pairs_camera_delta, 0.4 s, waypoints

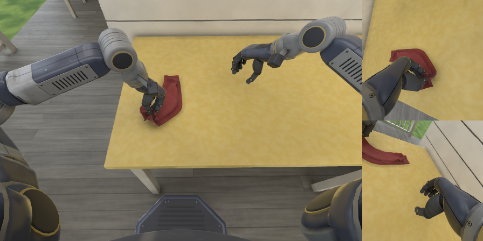R 215 -159 581, -5 48 87, -65 -68 34, 43, tips 15 18 125, 21 76 125, 4 76 126, -12 77 121, -28 78 109. L -105 -29 553, -29 70 65, -69 31 -65, 0, tips 18 -46 122, 22 -60 127, 5 -54 125, -13 -49 122, -27 -52 109. Base. Head 0 58. Camera 1312, 0 -53 -85

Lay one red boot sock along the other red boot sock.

R: position x=+0 y=+0 z=+1 grip=+1 thumb thumb_x=+0 thumb_y=+0 thumb_z=+0 index index_x=+0 index_y=+0 index_z=+0 middle middle_x=+0 middle_y=-1 middle_z=+0 ring ring_x=+0 ring_y=+0 ring_z=+0 little little_x=+0 little_y=-1 little_z=+0 | L: position x=+12 y=-11 z=+11 rotation rx=-8.8 ry=-9.0 rz=+5.0 thumb thumb_x=+3 thumb_y=-33 thumb_z=-20 index index_x=-2 index_y=+27 index_z=-12 middle middle_x=+0 middle_y=+12 middle_z=-6 ring ring_x=+0 ring_y=+0 ring_z=+0 little little_x=+0 little_y=-1 little_z=+0 | base forward=+0 left=+0 turn_left=+0.0 | head pan=-0.1 tilt=+0.0
